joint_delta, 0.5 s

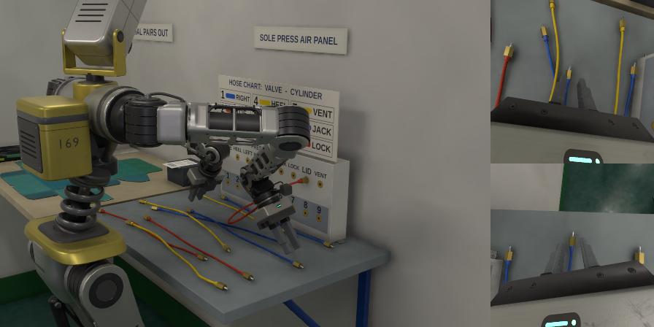R joints 89 37 -125 105 -119 87 -26, 415 -285 53, 13 -56 -82, -97 -24 1, 30. L joints 75 22 -103 86 -116 104 -24, 445 190 62, 1 58 -82, 100 -3 -2, 21. Torso joints 454. Base. Camera -528 -1244 617, 61 75 -25, 77 -63 1

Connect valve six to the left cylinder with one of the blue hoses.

R484483511462522511527500 L495491478465521486550500 B500500500
